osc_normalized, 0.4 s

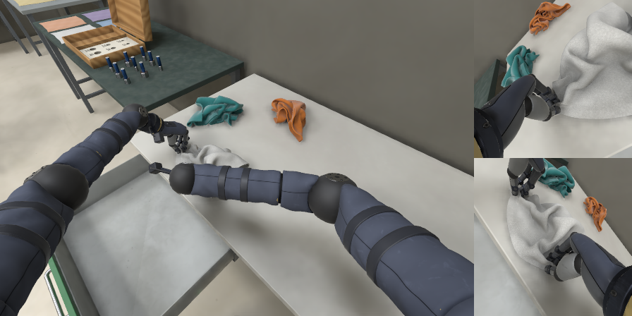R 534 94 818, 0 0 -100, 94 -33 0, 5, tips 15 31 125, 21 50 126, 4 52 126, -12 47 122, -27 49 109. L 713 207 818, 1 0 -100, -63 78 0, 3, tips 14 -34 125, 22 -52 126, 4 -52 126, -13 -47 121, -27 -49 110. Base. Head 0 48. Camera 127 0 1417, 67 0 -74, 0 -100 0

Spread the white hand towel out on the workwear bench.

[0.003, -0.024, 0.253, -0.017, -0.001, -0.128, 1.00, 0.025, 0.170, -0.105, -0.013, -0.098, -0.054, 0.004, -0.051, -0.029, 0.000, 0.000, 0.000, 0.000, 0.000, 0.000, -0.019, -0.001, 0.259, -0.006, 0.005, 0.086, 1.00, 0.022, -0.143, -0.097, -0.011, 0.084, -0.046, 0.003, 0.041, -0.022, 0.000, 0.000, 0.000, 0.000, 0.000, 0.000, 0.000, 0.000, 0.000, 0.000, 0.000]
